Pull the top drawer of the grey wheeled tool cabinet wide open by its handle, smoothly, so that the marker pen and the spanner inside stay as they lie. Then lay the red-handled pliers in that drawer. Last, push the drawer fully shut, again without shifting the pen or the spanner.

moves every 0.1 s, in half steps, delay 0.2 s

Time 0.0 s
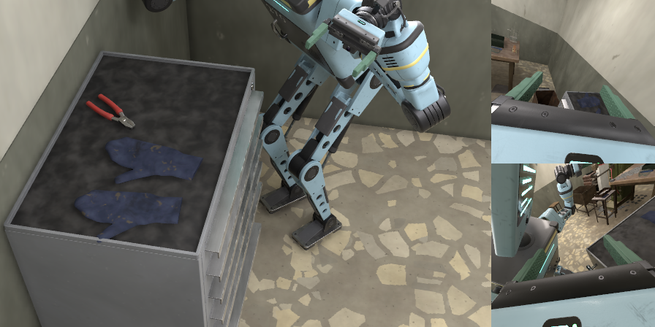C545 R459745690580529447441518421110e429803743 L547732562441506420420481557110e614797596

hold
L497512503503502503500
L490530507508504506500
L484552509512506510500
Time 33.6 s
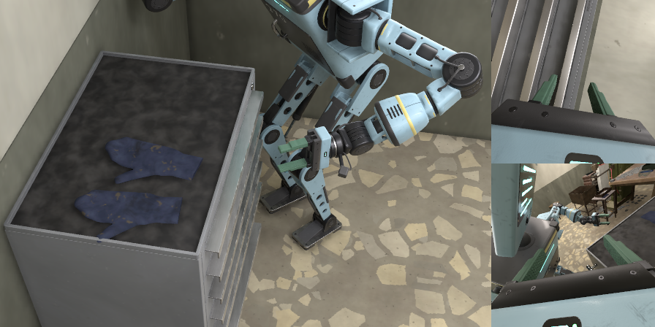C545 R459745691580529447441518421110e429803743 L521821577406500467500400500060e639785614

L530486500
L516492499
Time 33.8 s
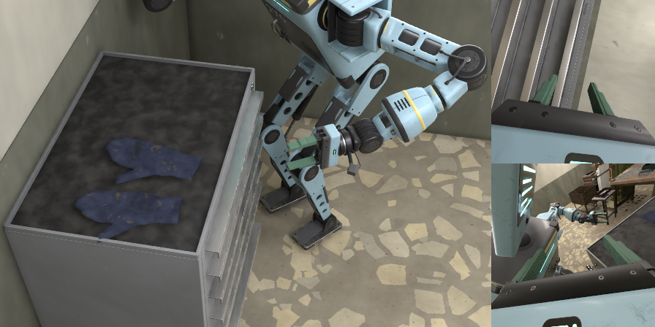C545 R459745690580529447441518421110e429803743 L527819577406501467499400500060e643783619

hold
hold
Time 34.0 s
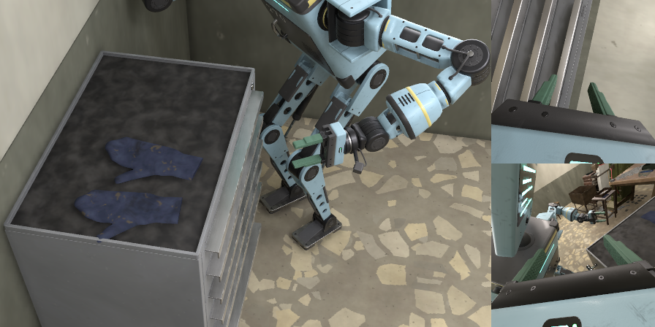C545 R459745691580529447441518421110e429803743 L530817577406501467499400500060e645781622

hold
L500500500
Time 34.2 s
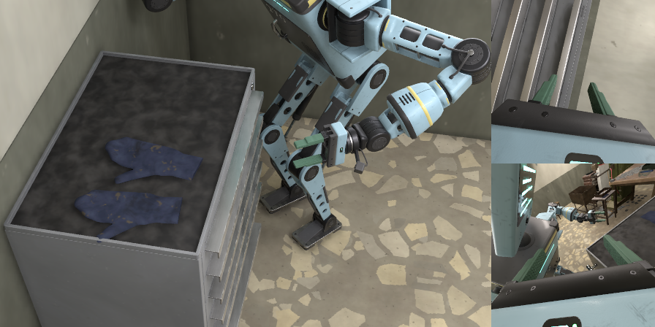C545 R459745690580529447441518421110e429803743 L530817577405500467500400500060e645781623

hold
hold
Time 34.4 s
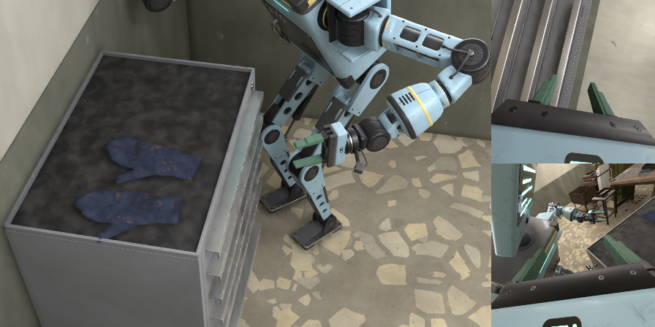C545 R459745690580529447441518421110e429803743 L530817577405500467500400500060e645781623

hold
hold
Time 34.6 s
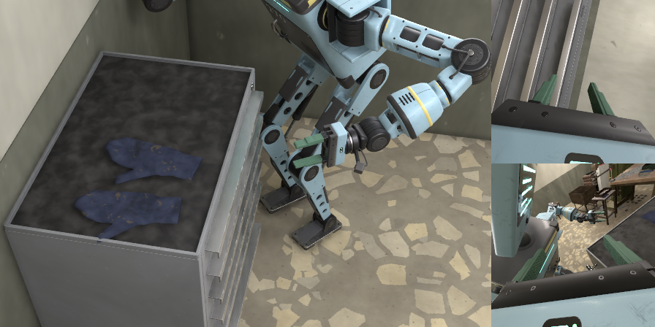C545 R459745690580529447441518421110e429803743 L530817577405500467500400500060e645781623

hold
hold
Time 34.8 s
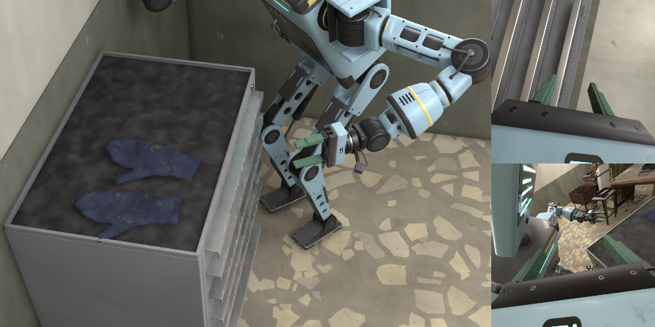C545 R459745690580529447441518421110e429803743 L530817576405500467500400500060e645781623

done
